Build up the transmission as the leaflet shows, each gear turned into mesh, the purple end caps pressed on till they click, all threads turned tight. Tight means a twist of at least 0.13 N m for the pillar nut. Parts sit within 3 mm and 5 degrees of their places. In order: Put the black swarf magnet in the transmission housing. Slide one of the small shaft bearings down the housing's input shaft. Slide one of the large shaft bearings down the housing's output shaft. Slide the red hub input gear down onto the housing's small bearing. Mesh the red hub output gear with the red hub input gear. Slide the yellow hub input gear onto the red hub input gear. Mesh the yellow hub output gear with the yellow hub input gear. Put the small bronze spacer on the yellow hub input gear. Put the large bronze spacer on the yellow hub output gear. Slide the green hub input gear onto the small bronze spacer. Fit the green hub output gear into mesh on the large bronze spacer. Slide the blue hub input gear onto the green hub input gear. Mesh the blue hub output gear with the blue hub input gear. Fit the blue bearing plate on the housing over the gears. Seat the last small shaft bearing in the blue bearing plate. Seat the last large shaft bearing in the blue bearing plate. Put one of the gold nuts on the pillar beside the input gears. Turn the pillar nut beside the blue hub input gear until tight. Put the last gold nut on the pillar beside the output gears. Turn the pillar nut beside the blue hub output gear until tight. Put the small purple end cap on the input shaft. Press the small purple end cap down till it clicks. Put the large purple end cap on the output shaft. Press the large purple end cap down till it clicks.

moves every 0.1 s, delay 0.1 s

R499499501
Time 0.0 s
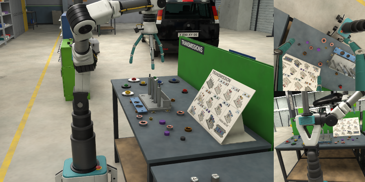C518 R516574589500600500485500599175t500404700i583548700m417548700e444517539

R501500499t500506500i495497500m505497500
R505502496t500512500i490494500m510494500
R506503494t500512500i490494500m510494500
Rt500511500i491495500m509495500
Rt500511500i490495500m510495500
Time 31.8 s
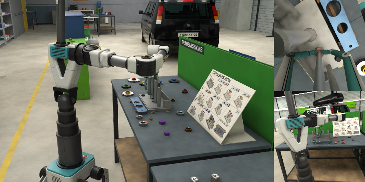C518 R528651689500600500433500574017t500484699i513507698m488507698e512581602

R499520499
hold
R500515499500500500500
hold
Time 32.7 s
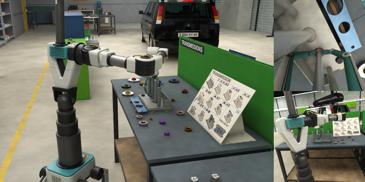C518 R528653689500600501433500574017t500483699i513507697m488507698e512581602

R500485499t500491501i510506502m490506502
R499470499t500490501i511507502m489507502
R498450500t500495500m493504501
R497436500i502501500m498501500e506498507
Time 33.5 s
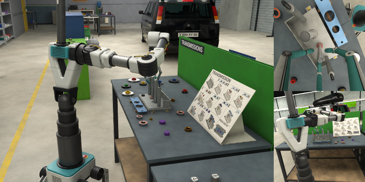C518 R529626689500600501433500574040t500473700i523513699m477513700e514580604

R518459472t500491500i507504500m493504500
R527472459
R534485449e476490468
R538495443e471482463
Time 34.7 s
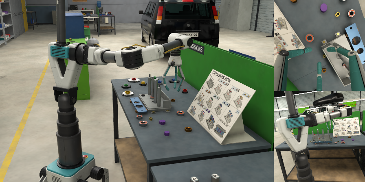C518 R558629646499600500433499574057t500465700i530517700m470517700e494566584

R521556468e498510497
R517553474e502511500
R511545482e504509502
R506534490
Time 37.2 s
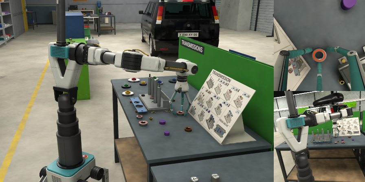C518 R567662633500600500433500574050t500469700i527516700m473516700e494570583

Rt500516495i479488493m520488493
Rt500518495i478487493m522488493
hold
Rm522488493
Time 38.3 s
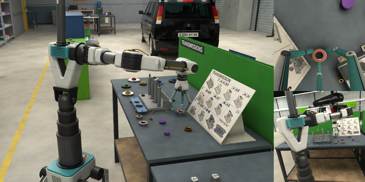C518 R567658634500600500433500574041t500473698i523514698m477513698e493569583

R477436522e498494499
R474435525
R473435527
R472436528
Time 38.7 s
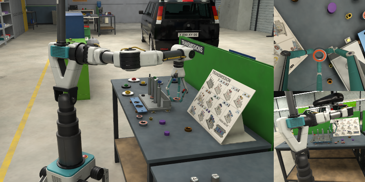C518 R561639640500600500433500575041t500473698i523514698m477513698e491567582

R470438531
R467442533e506476510
R462454538e506472511
R457467543e505470512
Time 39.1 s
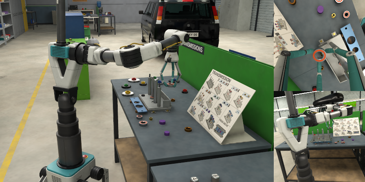C518 R552619650501600500433500575040t500473698i523514698m477513698e493563584

R455483546e507477512
R457495545
R464503537
R474507526
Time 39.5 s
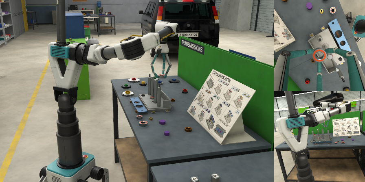C518 R538612664501600500433501574040t500473698i523514698m477513698e495554588

R484506514
R492503506
hold
Ri480487493m522489493
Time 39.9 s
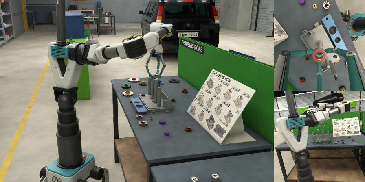C518 R532614671500600500433500574040t500473698i523514698m477513698e498554590

hold
hold
R499504500
R499509500
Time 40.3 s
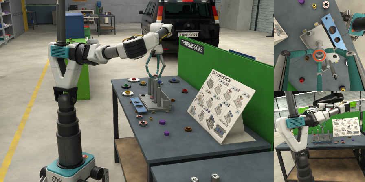C518 R532614671500600500433500574040t500473698i523514698m477514698e498554590

R499514499
R498514499t500512497i484490495m516491495
Rt500504499i495497499m506497499
R498503500t500499500i501500500m499500500
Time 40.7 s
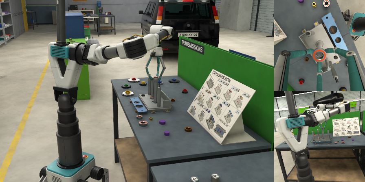C518 R532618671500600500433500574041t500473698i523514698m477514698e497554589

R499500500t500499500i501501500m499501500
R499498500t500499500i502501500m499501500
R499493500t500499500
R498488500
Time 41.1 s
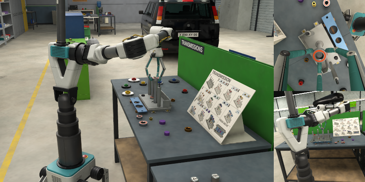C518 R532619671500600500433500574045t500471698i526515699m475515699e497554589

R498484500
R498483500t500500501i499500501m501499501
R498486500t500506501i494497501m503498501
R499491500t500509501i492496501
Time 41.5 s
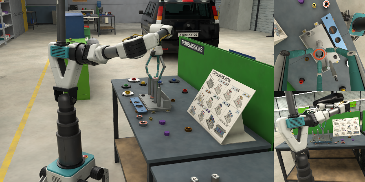C518 R532615671500600500433500574046t500470699i526515699m475515699e497554590

Rt500504500i496498500m504497500
Rt500503500i497498500m504497500
Rt500506499i492495498m508495498
Rt500502500i499499500m501499500
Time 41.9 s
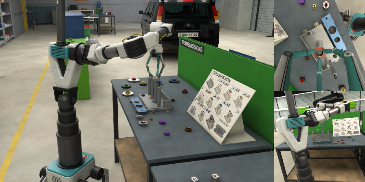C518 R532613671500600500433500574033t500477699i520512700m480512699e498554590

Rm500500501
Ri503502501m498501501
R498501500
R498506500e500504499
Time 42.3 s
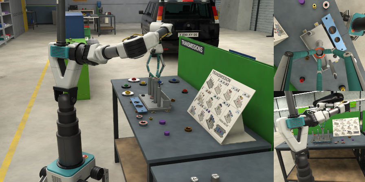C518 R532613671500600500433500574028t500480699i518510699m482510700e498554590

R498514499
R498521499
R499531499
R499542500
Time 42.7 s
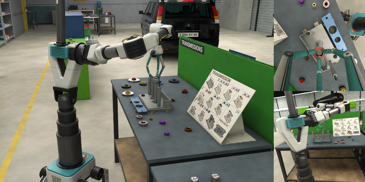C518 R532616671500600501433500575028t500479699i518510699m482510699e497555590

R500551500t500500501m500501501
R500555499e501505500
R499556499i501501502e502506500
R499556499m499502502e504507502
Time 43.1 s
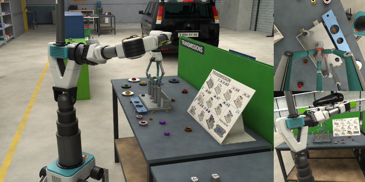C518 R532627671500600500433500575027t500479699i517510698m483510698e497555589

R499556499i502501502
R499555500
R499551499t500499501
R499544499i503501502m498501502
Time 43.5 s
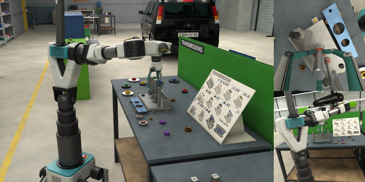C518 R532644671500600500433500575027t500480699i517510699m483510699e499557590

R499536499
R499529499
R499523499i503502502m497502502
hold
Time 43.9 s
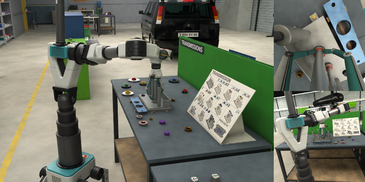C518 R532653671500600501433500575027t500480699i517510699m483510699e500557591

Ri504502503
Rm496502502
Rt500499501
Ri504503503
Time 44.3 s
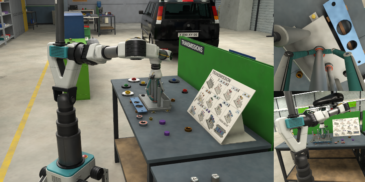C518 R532653672501600501433500575027t500480699i517510699m483510699e500557591

R499515499t500495501i507504503m493503502
R499508499t500488501i514508503m486507502
R499499499t500483502i518511503m482510502
R499485499t500481502i521512503m480511502e497501497
R498469500t500502500i515508504m495503501e495499496
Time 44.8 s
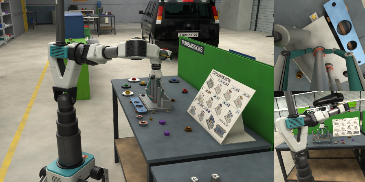C518 R532653671500600500433500574052t500465701i524514700m470517701e500557591

R498449500t500510499i496498500m508495499e492497493
R497435500t500510499i489494498m511494499e492495494
R498428500i490494498m507496499e494495496
R499427501e498496499
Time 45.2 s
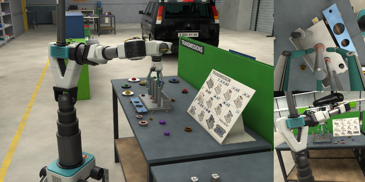C518 R532637671500600500433500574045t500473700i526515700m475514700e498556589

R502432504e506499506
R506442509
R515459520
R525477530
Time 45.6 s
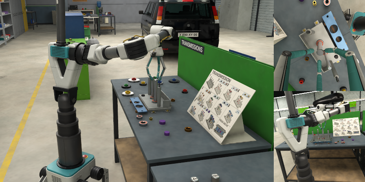C518 R533616673500600500433500574041t500473700i523513700m477513700e498555590

R535497540
R541513546
R543523549
R544527550
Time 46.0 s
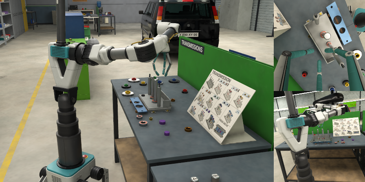C518 R545615685499600500433499574041t500473700i523513700m477513700e511561603

R543528551
R543529551
R543529550
R543529550e518537564
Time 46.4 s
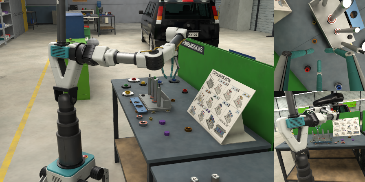C518 R560625702499600500433499574041t500473700i523513700m477513700e523576622

R543528550e514528565
R543528550
R544528550
R543529549
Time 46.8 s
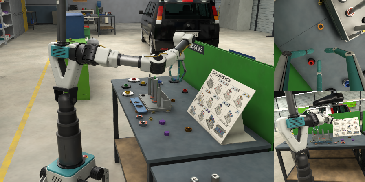C518 R575635718498600500433499575041t500473700i523513700m477513700e529587643

R539531544
R533534537
R524532525
R515528515
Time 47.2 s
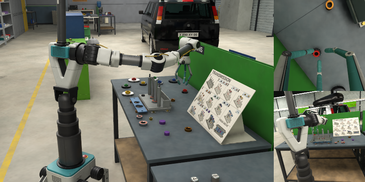C518 R588646733498600500433499574041t500473700i523513700m477513700e530590665

R507517506
hold
hold
hold
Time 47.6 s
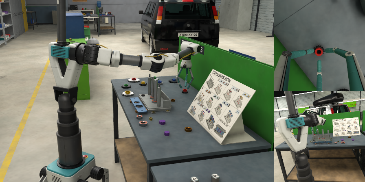C518 R591652735499600500433500574041t500473700i523513700m477513700e529591671

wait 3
R498498499
hold
hold
R498506498
R498513498
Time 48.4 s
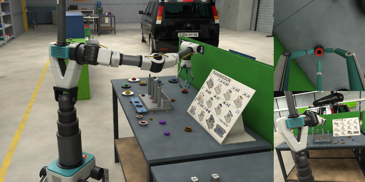C518 R591652735500600500433500574041t500473700i523513700m477513700e529592670

R498518498
R498516499
R498510499
hold
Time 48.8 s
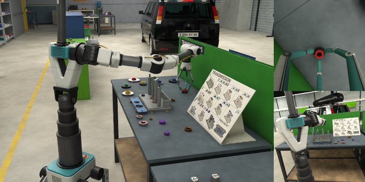C518 R591657735500600500433500574041t500473700i523513700m477513700e529594670

hold
Rt500503500i497498500m503499500
R498498500t500509500i492496500m507496500
Rt500501500i498499500m502499500
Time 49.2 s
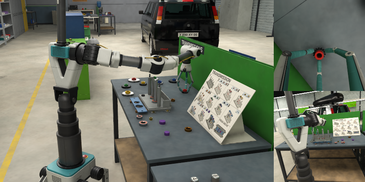C518 R591658735500600500433500574039t500474700i523513700m477513700e529594669

Rt500507498i491495497m509495497
Rt500509497i489494496m511493496
Rt500509498i490494497m510494497
Rt500508498i490494497m510494498
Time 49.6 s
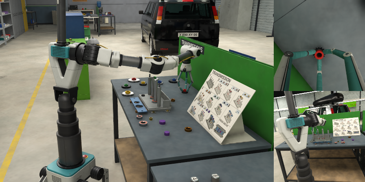C518 R591658735500600500433500574026t500480699i516510699m483510698e529594670

Rt500509498i489493497m511494497
Rt500510497i488492496m513493496
Rt500511497i486491495m514492495
Rt500512496i485490494m515491494
Rt500513496i483489493m516491494
Rt500514496i482488493m518490494
R497492498
R494481496
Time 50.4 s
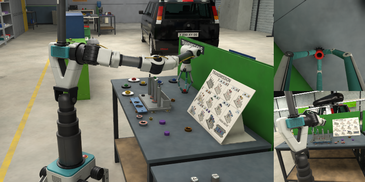C518 R591658735500600500433500574024t500481699i516509699m484509699e529594670

R487469491
R477459483
R467456475t500515495i481488492m519489492
R459457470t500518494i478486491m522487491
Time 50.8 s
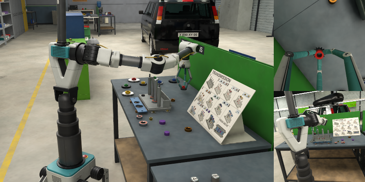C518 R587649732500600500433500574024t500481699i516509699m484510699e529593665

R455459467t500520493i475485489m525486489
R452461465t500520493i474484488m526485488
R452462465
R452462464
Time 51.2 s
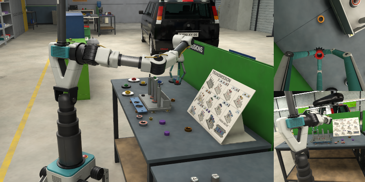C518 R571635720501600500433501574023t500482698i515509699m485510699e529588644

R452462465
R452462465
R452462465
R452462465
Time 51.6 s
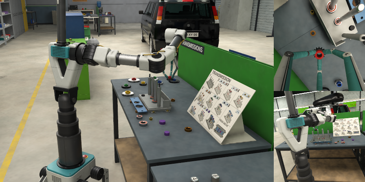C518 R556623709501600500433500574023t500482698i516509699m485510699e526581630

R452463465
R452463465
R453469465
R454477467
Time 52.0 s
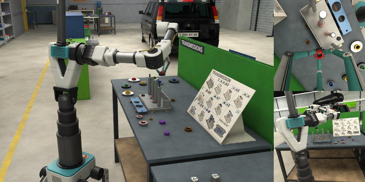C518 R542613699501600500433500574023t500482698i516509699m485510699e522574620

R459487471
R467495477
R478500485
R488500492
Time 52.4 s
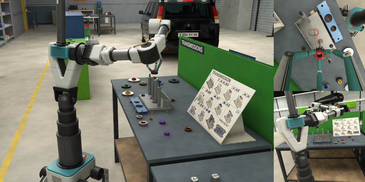C518 R529610689501600500433500574023t500482698i516509699m485510699e513563606

R495500497
hold
hold
hold
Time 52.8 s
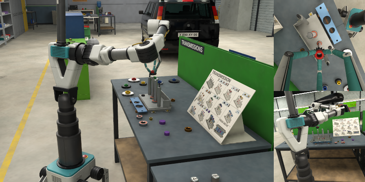C518 R528610689500600500433500574023t500482698i515509699m485510699e513562605

R498504500
R498510500
R498517500
R499521500
R499530500
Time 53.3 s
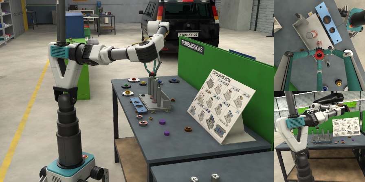C518 R528613689500600500433500575023t500482698i515509699m485510699e512562604

R499540500e495499494
R498550500500499500500
R498555500
R498554500
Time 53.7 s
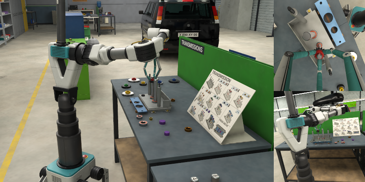C518 R528626689500600500433500574023t500482698i516509699m485510699e510561602

R498549500
R498538499
R498529499
R499520499
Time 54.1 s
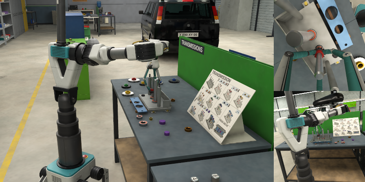C518 R528643689500600500433500574023t500482698i516509699m485510699e510561602

R498515500t500515495i480488491m519488492
Rt500505499i493496498m507496498
Rt500499500i501500500m499500500
Rt500499500i501500500m499501500
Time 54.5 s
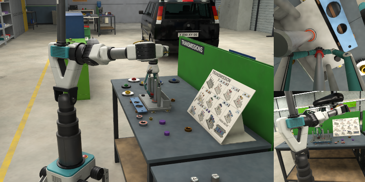C518 R528649689500600500433500574024t500481698i516509699m484510699e511561603

R499498500t500499500i502501500m499501500
Rt500498500i502501500m499501500
Rt500497500i504502500m497502500
hold
Rt500498500i503502500m497502500
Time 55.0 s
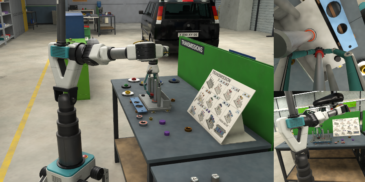C518 R528649689500600500433500574033t500477699i520511699m481512699e511561603

Rt500498500m498501500
hold
R499499500m499500500
Rt500499501
hold
Ri501500500
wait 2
R498485500
R498470500
